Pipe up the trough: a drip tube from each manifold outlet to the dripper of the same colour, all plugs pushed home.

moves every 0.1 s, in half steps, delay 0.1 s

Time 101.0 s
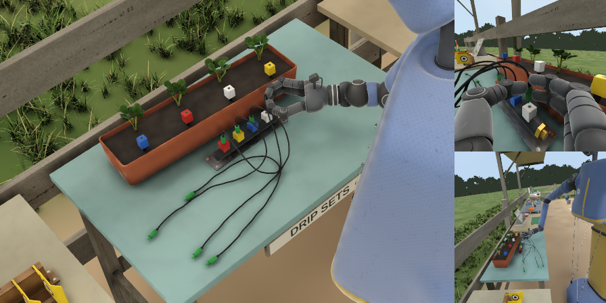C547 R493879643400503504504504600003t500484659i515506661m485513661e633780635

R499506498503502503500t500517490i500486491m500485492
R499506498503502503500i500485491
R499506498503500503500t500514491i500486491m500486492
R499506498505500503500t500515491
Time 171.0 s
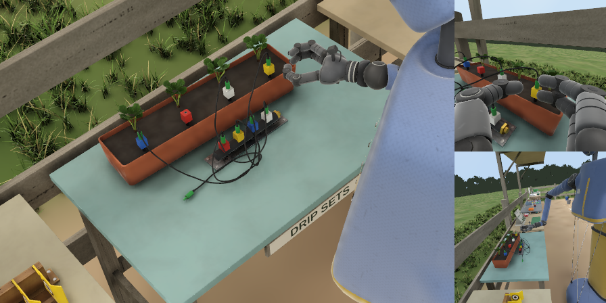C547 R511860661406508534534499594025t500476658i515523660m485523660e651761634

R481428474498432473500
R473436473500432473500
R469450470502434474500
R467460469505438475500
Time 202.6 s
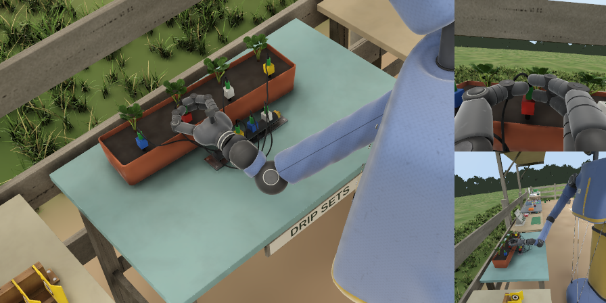C547 R435867631437500577577500563000t500486657i515505661m485513661e589838594

R499530496
R501534496e497504497
R499500498e505498503
hold
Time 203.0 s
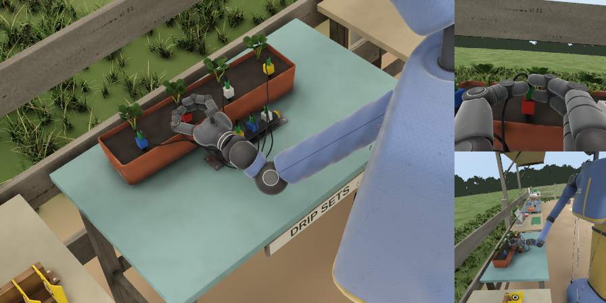C547 R434867631437500577577500563000t500486657i515505661m485513661e588838594

hold
hold
hold
hold
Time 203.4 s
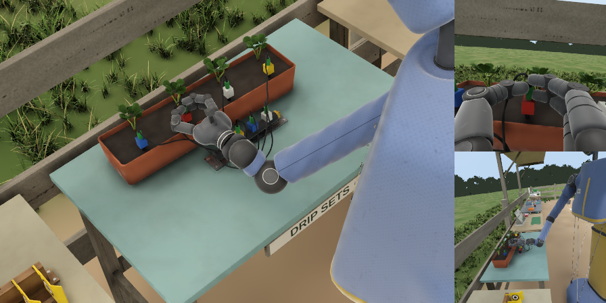C547 R434867631437501577577500563000t500486657i515505661m485513661e589838595

R500500494t500518488i500483488m500481488
R502498493t500505496i500500495m500495494
Rt500487502i500515498m500514498
Rt500478502i500522499m500517498
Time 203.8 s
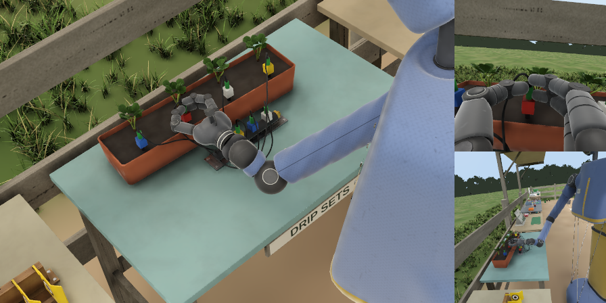C547 R434867631437500577577500563003t500486657i515508660m485514661e589838594

Rt500476503i500527500m500521500
Rt500481502i500519501m500513501
Rt500487501i500509500
Rm500501500
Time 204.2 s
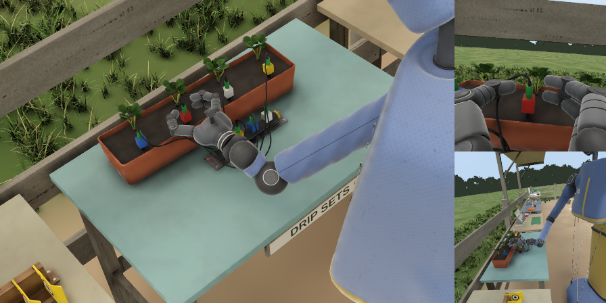C547 R435867631437500577577500563047t500463659i515532660m485533660e589838594

R503498491t500495500
R511496482t500499500
R523490467494500495500t500501500
R535484457486500490500t500503501
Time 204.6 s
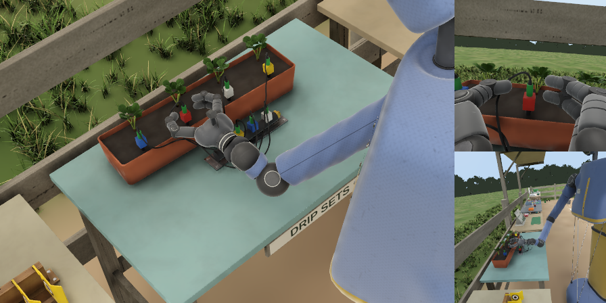C547 R436866629437500577577500563056t500456659i515535660m485535660e590839594

R537480452474500479500t500505500e539488517
R536480455461500468500t500506499e534480527
R532478461454500462500e524476530
R528474462452500461500e515474529
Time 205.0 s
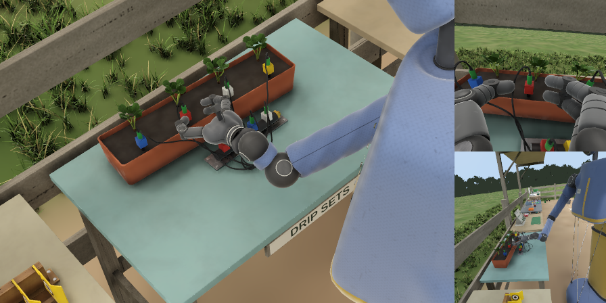C547 R444864620439528574577500563050t500462659i515535660m485535660e598837596

R521470468455500464500e508478525
R516468472460500467500t500501500e511502496
R516464476463500470500e510544444
R517458480466500471500
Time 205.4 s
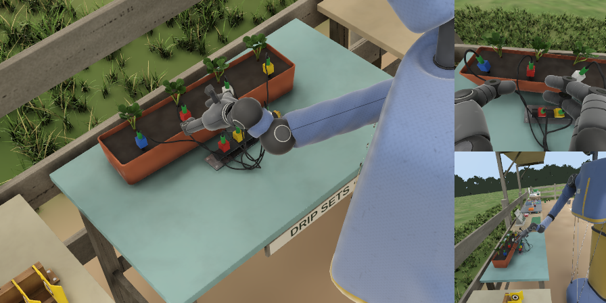C547 R448860613450562560577500564049t500464658i515535660m485535660e599834600

R519458481469500474500
R518456477475500481500
R512452477486500488500
R510460484494502494500
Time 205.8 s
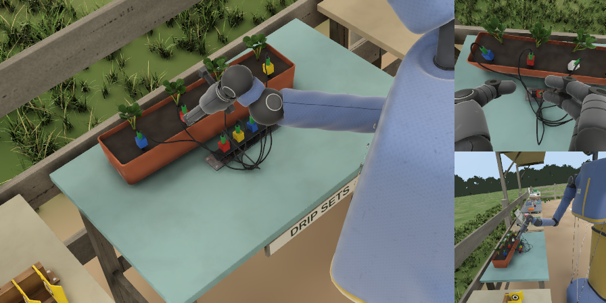C547 R452851610461580546577500564048t500464658i515535660m485535660e595847582

R507472489
R502486493
hold
R498496494
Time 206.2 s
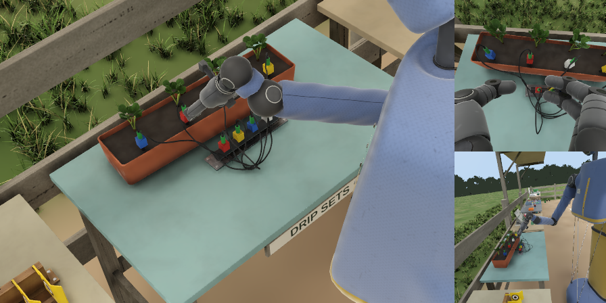C547 R454847608463581545578500563048t500464658i515535660m485535660e593844586

hold
hold
hold
hold
R499496496
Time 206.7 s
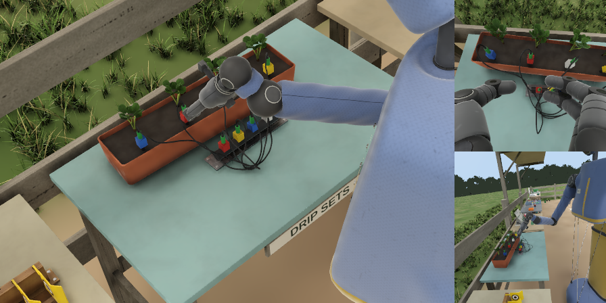C547 R453847608463581545577500563048t500464658i515535660m485535660e593844586

hold
hold
hold
hold
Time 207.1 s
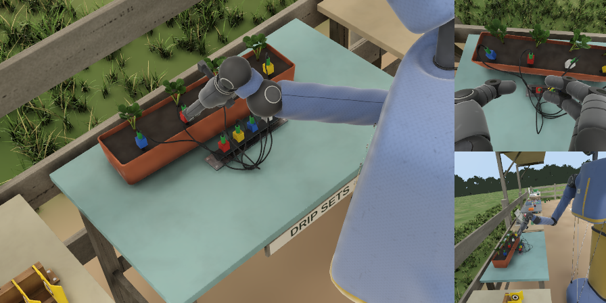C547 R453847608463581545577500563048t500464658i515535660m485535660e592844586

hold
hold
hold
hold
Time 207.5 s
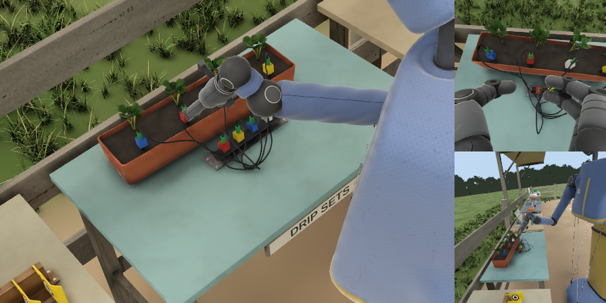C547 R453846608463581545577500563048t500464658i515535660m485535660e592844586

hold
hold
hold
hold
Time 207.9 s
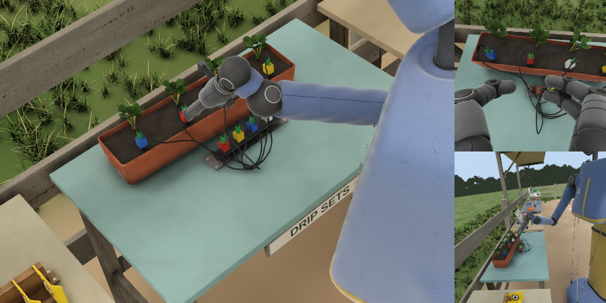C547 R453846608463581545577500563048t500464658i515535660m485535660e592844586

done
